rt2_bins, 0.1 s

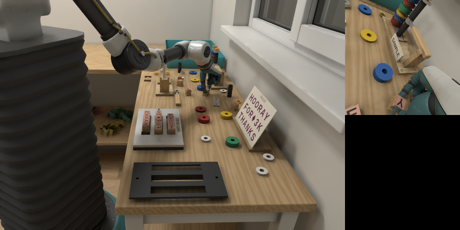R 524 -444 31, 0 0 -100, 98 -20 0, 8, tips 15 30 124, 16 62 125, 6 44 72, -10 40 64, -21 39 58. Base. Camera -528 -810 473, 79 40 -46, 46 -89 2

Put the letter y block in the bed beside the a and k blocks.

0 128 128 128 128 128 128 255 128 128 128 128 128 128 128 128 127 128 128 127 128 128 128 128 128 128
